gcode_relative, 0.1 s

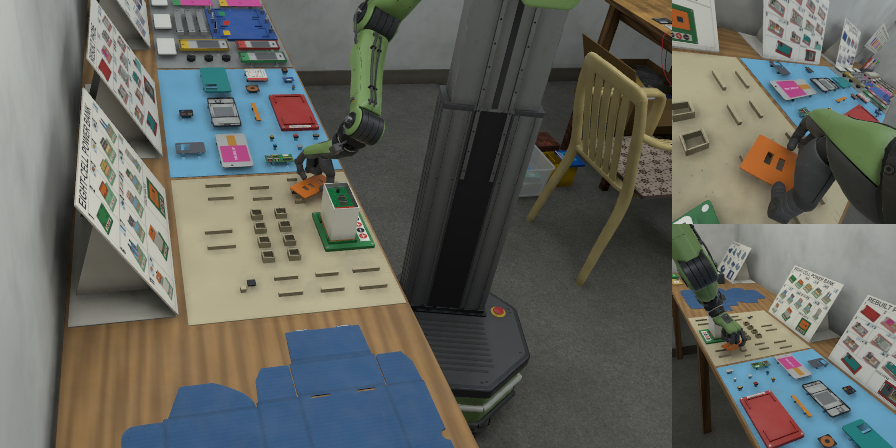R 170 -449 26, 8 -7 -99, -70 -71 0, 31, tips 15 15 110, 15 78 111, 6 44 67, -10 41 60. Base. Camera 1548 -479 922, -81 6 -59, 0 99 10

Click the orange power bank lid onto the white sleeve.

G91 G1 X-0.6 Y0.5 Z2.9 A-0.3 B-0.3 C0.1 S15.5
